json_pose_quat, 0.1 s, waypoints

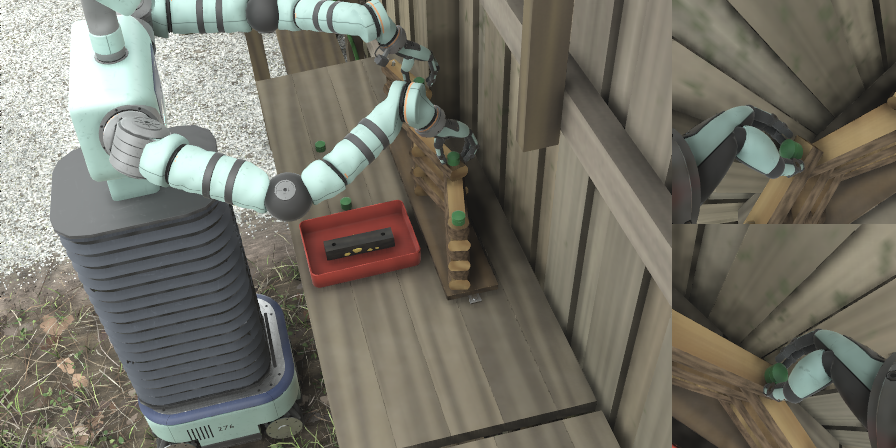R 661 -279 212, 0 0 -100, 100 0 0, 31, tips 13 17 105, 20 61 106, 6 61 106. L 662 -9 213, 0 0 -100, -100 1 0, 31, tips 12 -17 105, 21 -61 106, 6 -61 105. Base. Camera 285 -1520 1372, 6 70 -72, 97 -20 -11
{"right": {"position": [0.661, -0.279, 0.212], "rotation": [0.001, 0.708, 0.706, -0.001], "gripper": 0.031, "thumb": [0.013, 0.017, 0.105], "index": [0.020, 0.061, 0.106], "middle": [0.006, 0.061, 0.106]}, "left": {"position": [0.662, -0.009, 0.213], "rotation": [0.001, -0.705, 0.709, 0.001], "gripper": 0.031, "thumb": [0.012, -0.017, 0.105], "index": [0.021, -0.061, 0.106], "middle": [0.006, -0.061, 0.105]}, "base": [0.000, 0.000, 0.000]}

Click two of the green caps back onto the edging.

{"right": {"position": [0.659, -0.279, 0.218], "rotation": [-0.002, 0.706, 0.708, 0.001], "thumb": [0.012, 0.017, 0.105], "index": [0.020, 0.060, 0.106]}, "left": {"position": [0.660, -0.009, 0.219], "thumb": [0.012, -0.018, 0.105], "middle": [0.006, -0.061, 0.106]}}
